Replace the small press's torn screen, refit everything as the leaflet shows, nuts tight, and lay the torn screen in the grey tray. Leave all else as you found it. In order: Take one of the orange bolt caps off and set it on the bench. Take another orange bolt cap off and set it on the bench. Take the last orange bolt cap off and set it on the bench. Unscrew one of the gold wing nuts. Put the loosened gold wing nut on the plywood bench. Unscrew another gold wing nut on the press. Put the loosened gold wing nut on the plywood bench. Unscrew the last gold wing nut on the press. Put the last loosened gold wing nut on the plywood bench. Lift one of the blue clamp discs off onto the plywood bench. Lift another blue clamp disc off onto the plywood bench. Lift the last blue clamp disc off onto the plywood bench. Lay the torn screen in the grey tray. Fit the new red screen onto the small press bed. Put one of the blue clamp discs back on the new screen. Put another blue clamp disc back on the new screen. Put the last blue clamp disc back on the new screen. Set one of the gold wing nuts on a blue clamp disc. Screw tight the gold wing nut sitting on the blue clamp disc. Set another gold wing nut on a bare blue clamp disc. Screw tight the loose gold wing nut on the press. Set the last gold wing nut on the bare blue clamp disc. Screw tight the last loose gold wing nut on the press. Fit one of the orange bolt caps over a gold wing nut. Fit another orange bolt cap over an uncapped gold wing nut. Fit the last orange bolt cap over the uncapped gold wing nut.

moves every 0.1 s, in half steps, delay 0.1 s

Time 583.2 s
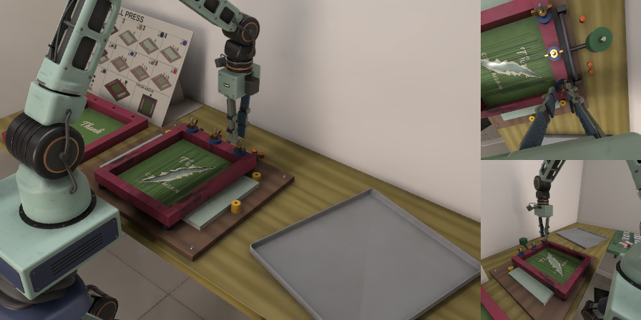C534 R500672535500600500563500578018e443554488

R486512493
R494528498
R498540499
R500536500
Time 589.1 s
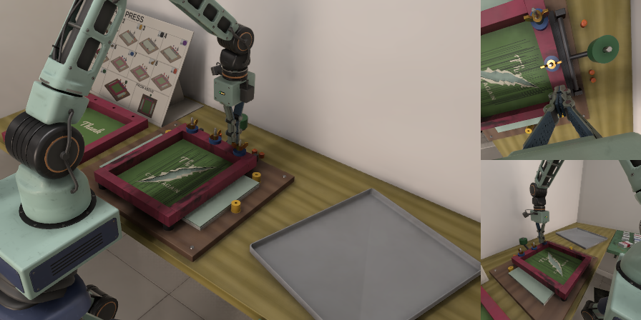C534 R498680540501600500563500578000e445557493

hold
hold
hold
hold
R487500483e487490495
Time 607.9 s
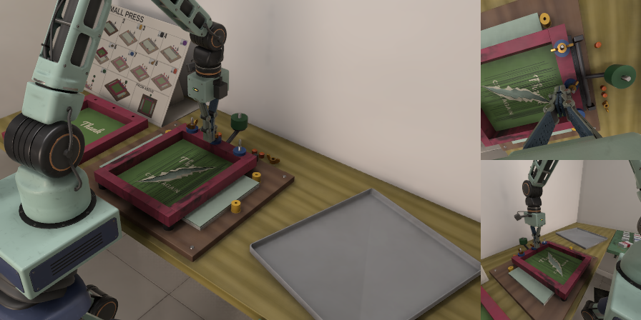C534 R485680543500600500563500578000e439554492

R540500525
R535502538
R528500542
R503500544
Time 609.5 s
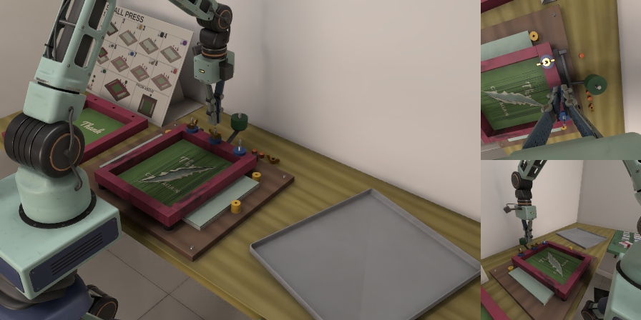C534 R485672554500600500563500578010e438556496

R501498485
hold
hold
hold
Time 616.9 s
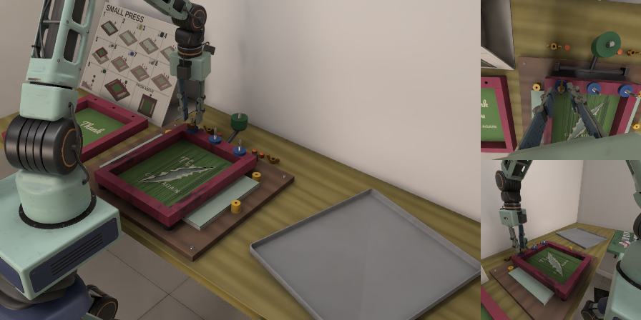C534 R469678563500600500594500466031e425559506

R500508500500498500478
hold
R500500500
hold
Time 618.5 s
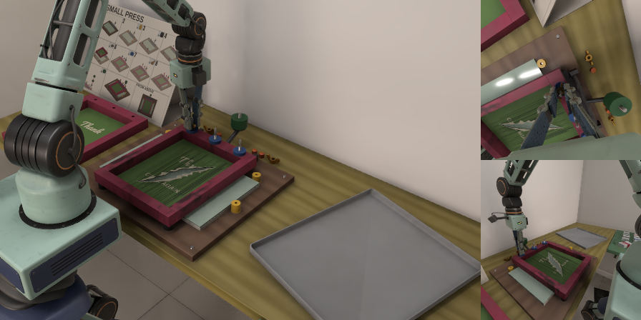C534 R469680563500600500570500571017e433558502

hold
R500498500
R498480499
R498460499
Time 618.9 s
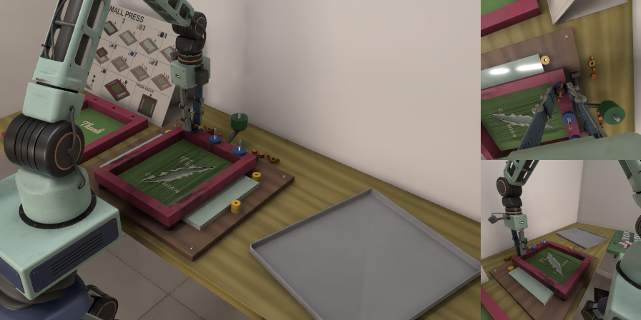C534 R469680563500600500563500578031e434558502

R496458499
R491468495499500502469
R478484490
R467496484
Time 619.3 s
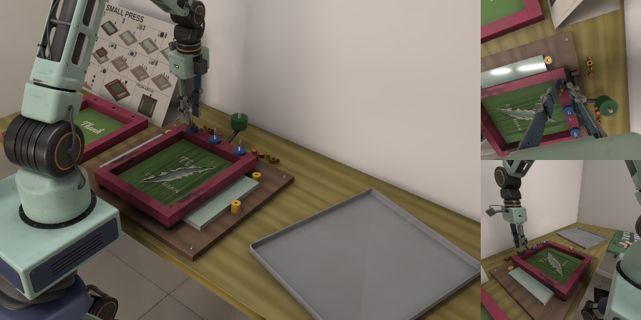C534 R468672563500600500563500578031e432555498

R471506487
R484512492
R494528498
R498540499
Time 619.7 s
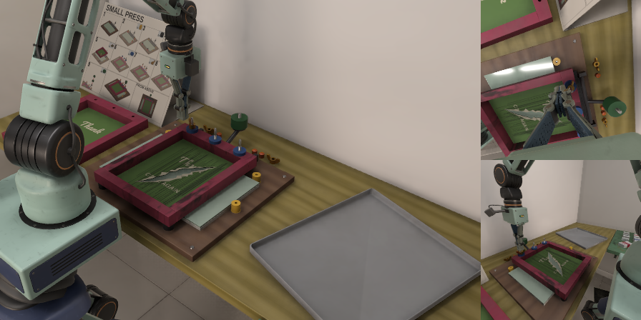C534 R463673560500600500563500577000e430553496

R500536500
R500522500
R500510500
hold
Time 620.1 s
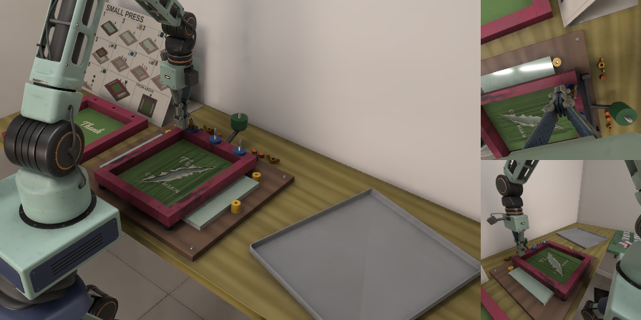C534 R463680560500600500563501578000e431556499

R500500500
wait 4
R519500483
R536500470
R546500478
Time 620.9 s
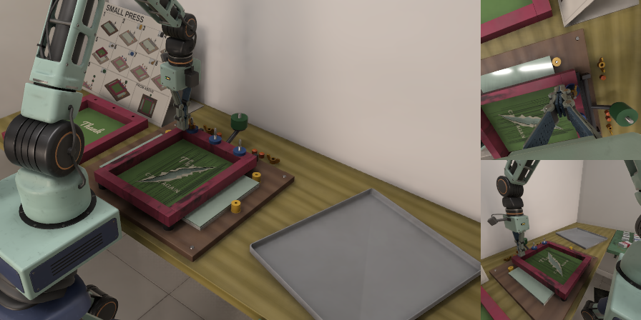C534 R464680559500600500563500578000e432556499

R544500501e514508509
R543500522
R538500537
R522500546501500498500
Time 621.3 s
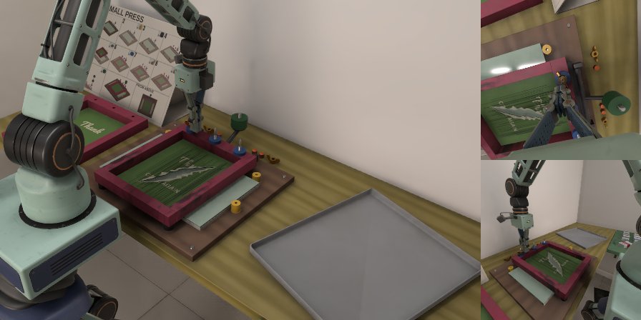C534 R473680558499600500563501578000e435557500

R500500549
R476500544
R461500537
R453500517
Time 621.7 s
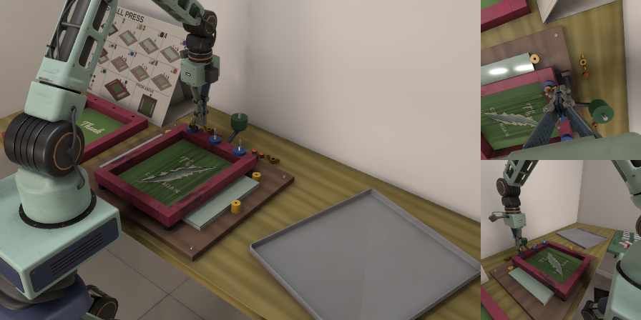C534 R474680568500600500563500578000e436562505

R453500494
R456500474
R463500461
R483500453
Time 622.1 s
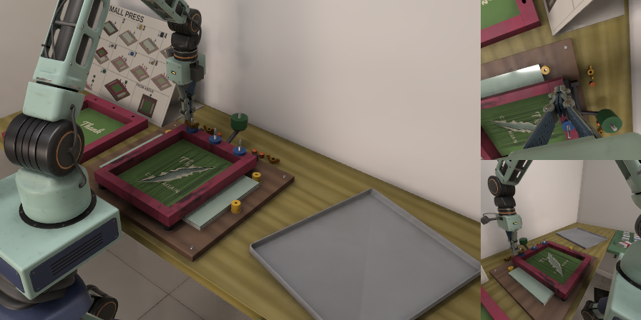C534 R465680568500600500563500578000e432559504

R506498453
R528500457
R541500464
R548500485
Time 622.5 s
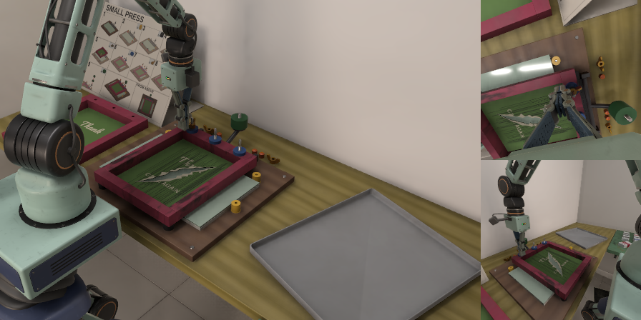C534 R464680558500600500563500578000e431555498

R547500511
R542500530
R534500542
R513500547
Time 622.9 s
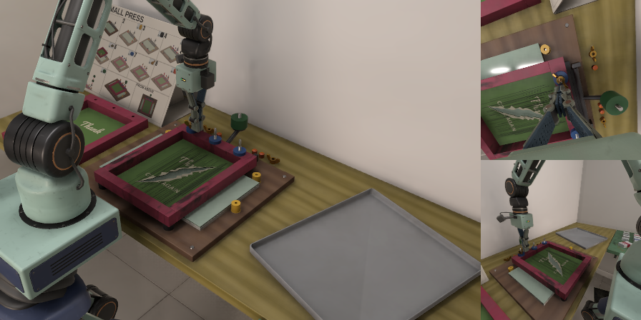C534 R475680560500600500563500578000e437559501

R488502547
R468500542e481512523
R457498536
R452500510
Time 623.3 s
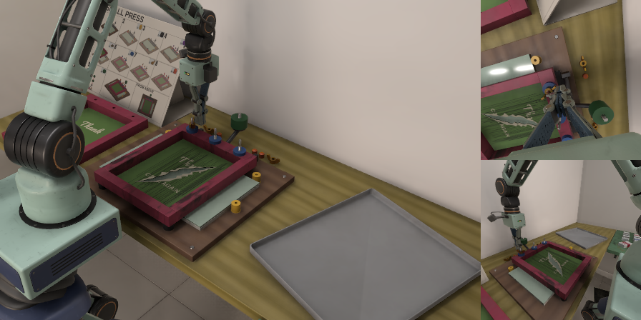C534 R474680568500600500563500578000e436562505

R455500484
R460500462
R469500457
R491500454
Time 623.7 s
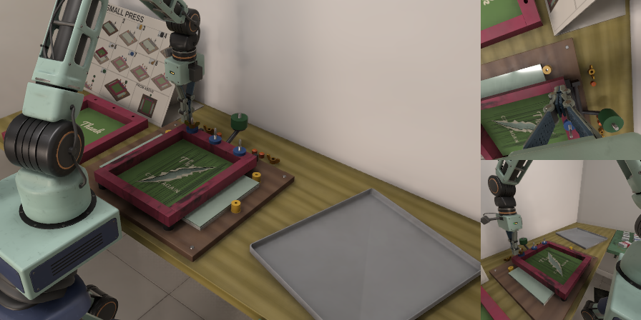C534 R464680567500600500563500578000e431559503

R516500455
R536500460
R544500467
R547500493
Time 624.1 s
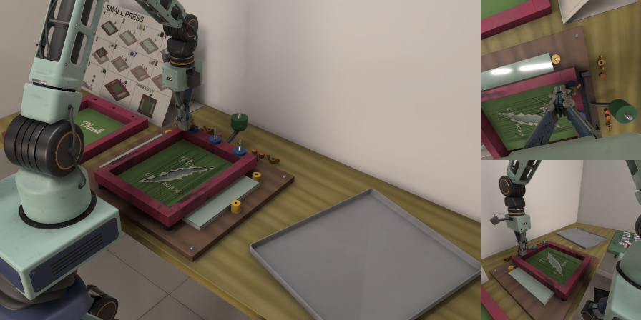C534 R465680558500600500563500578000e431555498

R546500521
R540500538
R531500545
R505500546
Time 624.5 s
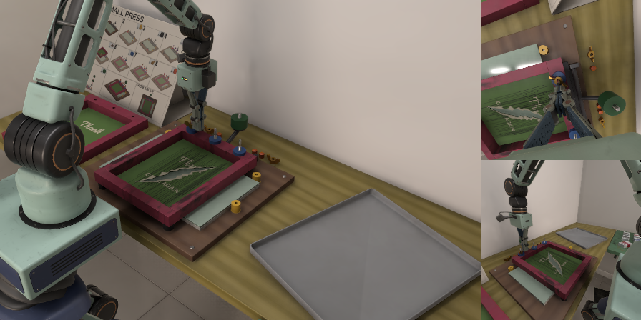C534 R476680561500600500563500578000e437560502

R478500543
R461500537
R454500528
R455500501
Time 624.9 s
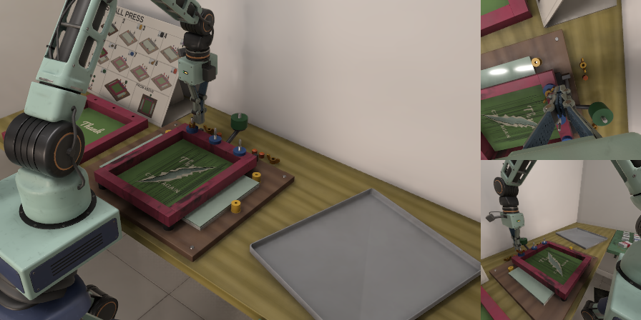C534 R472680569500600500563500578000e436562505

R459500477
R477500475
R491500488
hold
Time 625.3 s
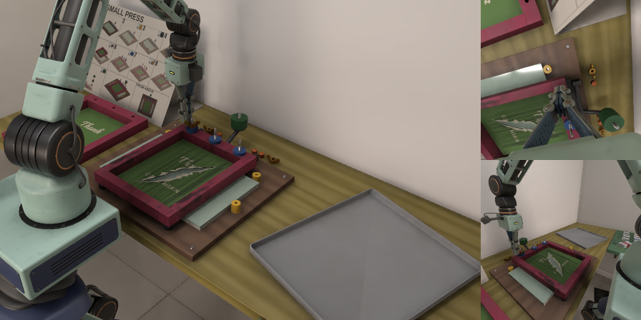C534 R465680567500600500563500578000e432559503

hold
hold
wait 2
R503500499
hold
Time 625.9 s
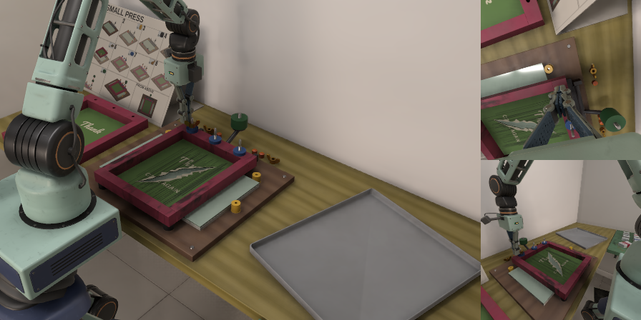C534 R464680567500600500563500578000e432559503

hold
hold
R489500483
R481500465e481480481
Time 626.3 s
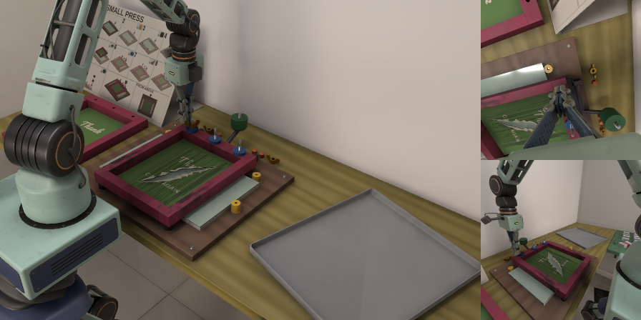C534 R465680567500600500563500578000e432559503

R493500455
R519498460
R538500465
R546500472
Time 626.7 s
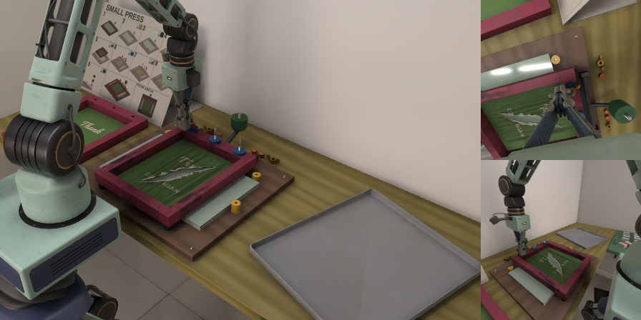C534 R465680558500600500563500578000e430555499

R546500497
R541500523
R535500538
R527500544
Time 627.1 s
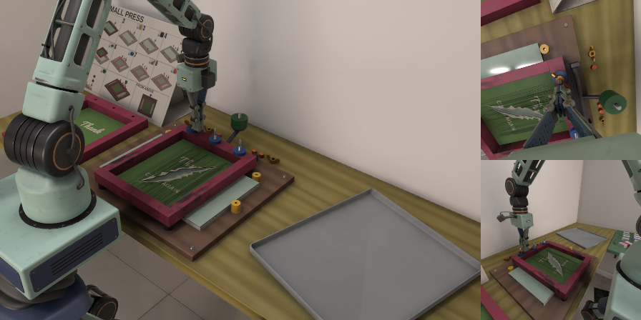C534 R475680560500600500563500578000e436558501

R503500544
R479500541
R464500534
R462500524
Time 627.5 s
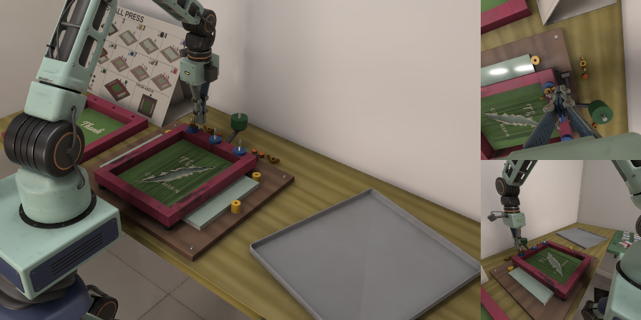C534 R474680568500600500563500578000e437561505

R468500512
R478498501
R492488499
R503478503
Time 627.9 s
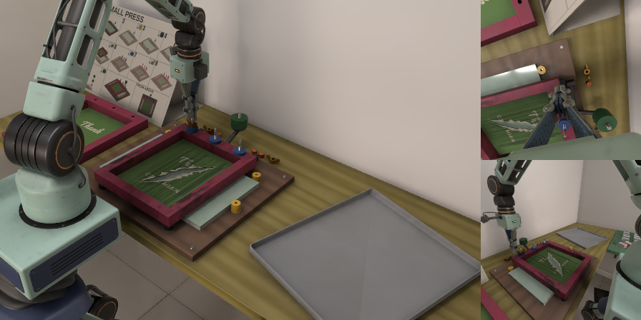C534 R468679570500600500563500578000e433561506

R506468502
R503464491500500500531
R504474470
R507488451
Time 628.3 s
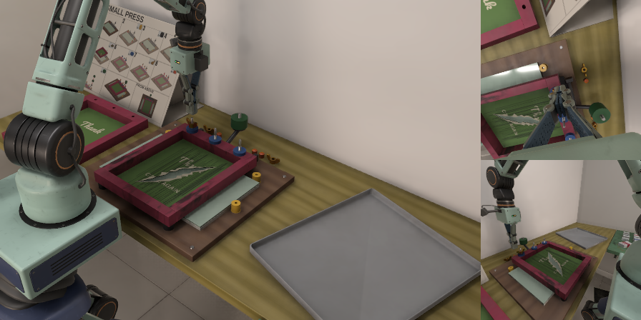C534 R469673569500600500563500578001e433559503

R505498463
hold
hold
R500500500
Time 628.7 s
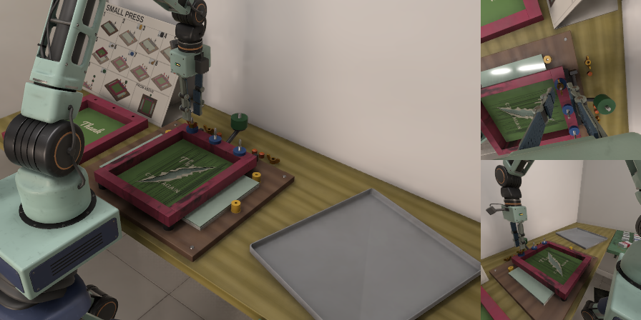C534 R469672563500600500563500578031e432555498

hold
hold
hold
R500512500500504500500
R500524500500508500500
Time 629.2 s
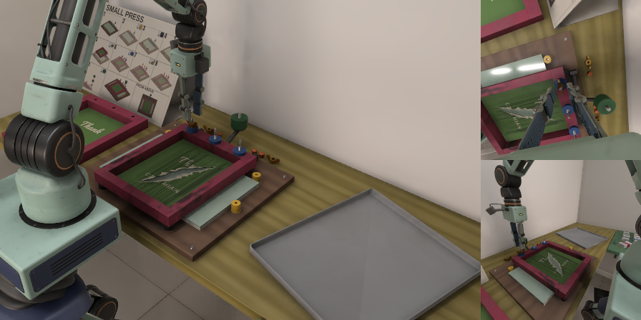C534 R469672563500600500563500577031e432555498

R499532502500510500500
R499532502500510500500
R500524500500508500500
R500512500500504500478
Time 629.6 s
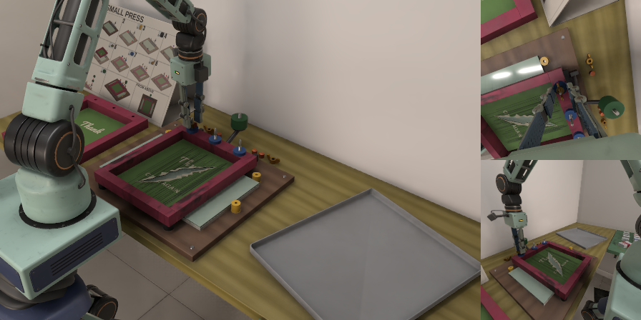C534 R469679563500600500569500572031e433558502

R500504500500498500500
hold
hold
hold
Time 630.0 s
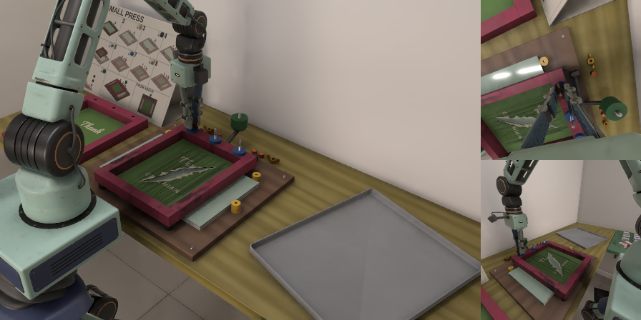C534 R469680563500600500569500573018e433558502

hold
hold
R502496501500494500500e494498500
R502494501500490500500
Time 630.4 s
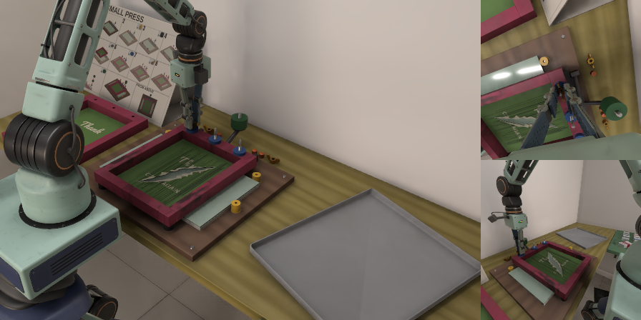C534 R469680563500600500568500573017e433558502

R500492500501488498500
R500494500501490498500
R500496500500494500500
hold
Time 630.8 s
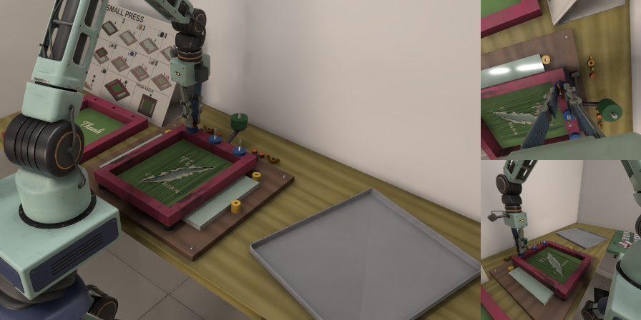C534 R469678563501600500562500578017e433557501

hold
R500474500
R501450504
R501448522
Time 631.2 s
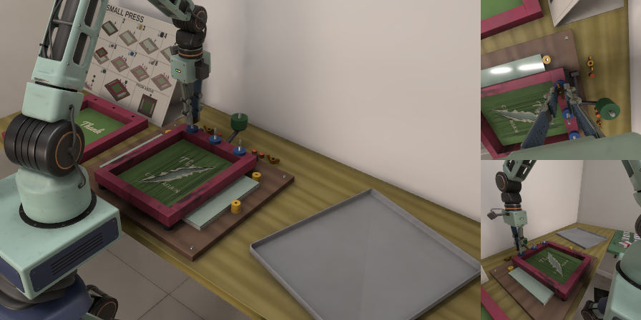C534 R469674563500600500562500578017e433557500

R501466545
R502480573500500500500
R503492592
R503506599
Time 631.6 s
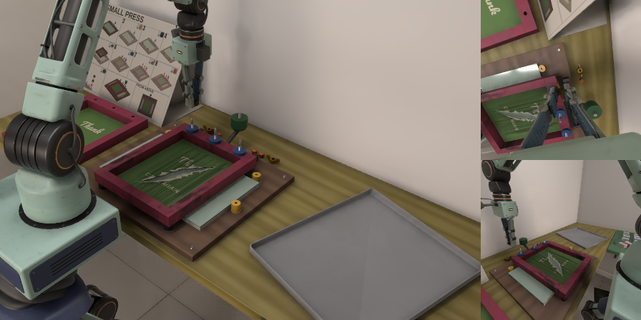C534 R470667575500600500562500578017e432559503

R504520597502502501500
R502546577
R501572556
R502590530503500499500
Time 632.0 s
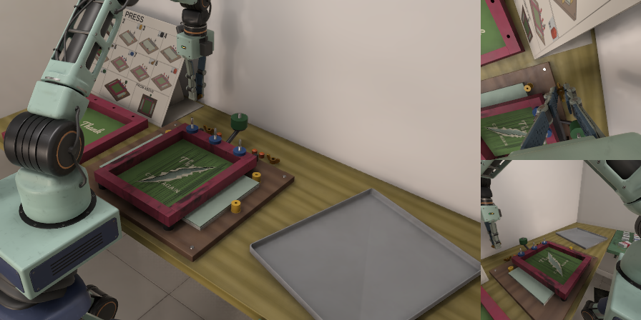C534 R470675594499600499563501578017e436573518

R500598511
R500588500
R501572498e500528519
R501550498
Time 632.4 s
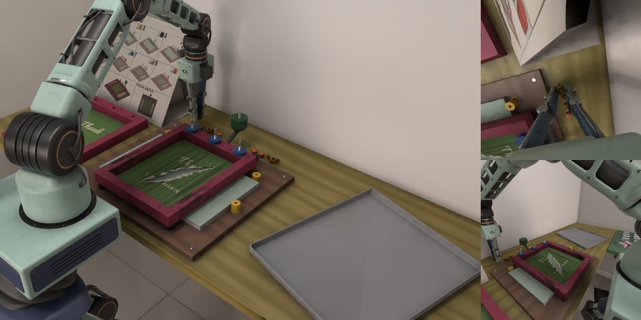C534 R470694596500600500563500578017e438583524

R500528500
R501510498
hold
R500500500
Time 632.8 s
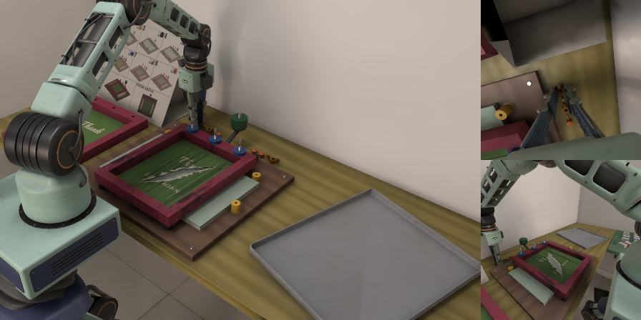C534 R470699596500600500563500578017e438586526

hold
R500500500500500500514
hold
hold
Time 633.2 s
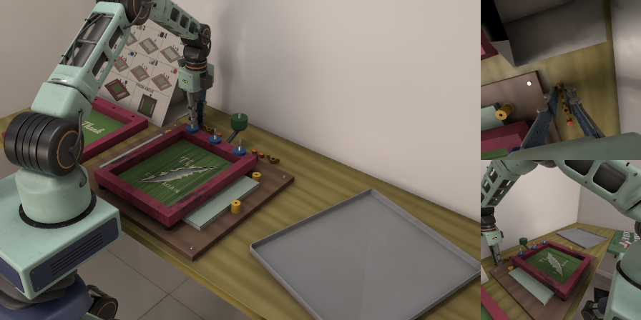C534 R470699596500600500563500578019e438586526

hold
R500496500
R500478500
R500456500
